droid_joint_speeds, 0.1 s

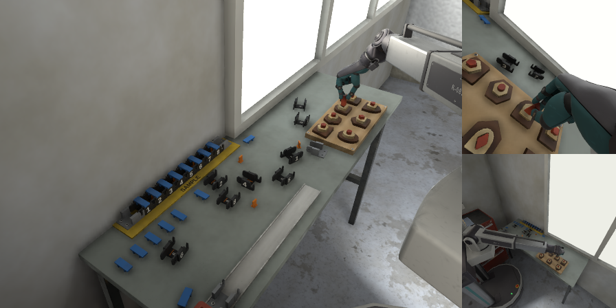R joints 36 78 240 31 -66 -68, 692 -360 80, -10 1 -99, 92 39 -9, 5, tips 14 37 122, 24 60 122, 6 55 123, -8 29 67, -17 30 59. Torso joints 689. Base. Camera -45 686 761, 64 -46 -62, -59 -81 0

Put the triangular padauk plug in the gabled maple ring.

[-0.01, -0.01, -0.002, 0.00, 0.01, 0.00, 1.00, -0.003, 0.017, -0.009, 0.000, 0.000, 0.000, 0.000, 0.000, 0.000, 0.000, 0.000, 0.000, 0.000, 0.000, 0.000, 0.000, 0.000, 0.000, 0.00]
